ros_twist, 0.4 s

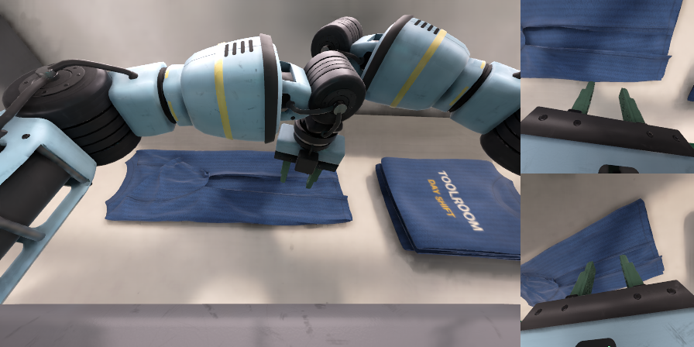R 599 -121 954, 2 7 -100, -24 -97 -8, 45. L 447 -79 954, 2 7 -100, -24 -97 -7, 45. Base. Head 0 52. Camera 190 0 1303, 62 0 -79, 0 -100 0

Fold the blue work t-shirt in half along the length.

right_twist: {linear: {x: 0.000, y: 0.000, z: 0.000}, angular: {x: 0.00, y: 0.00, z: 0.00}}
right_gripper: {position: 0.045}
left_twist: {linear: {x: 0.001, y: -0.001, z: 0.001}, angular: {x: 0.00, y: 0.00, z: 0.00}}
left_gripper: {position: 0.045}
cmd_vel: {linear: {x: -0.018, y: -0.152}, angular: {z: 0.150}}
head: {pan: 0.00, tilt: 0.00}
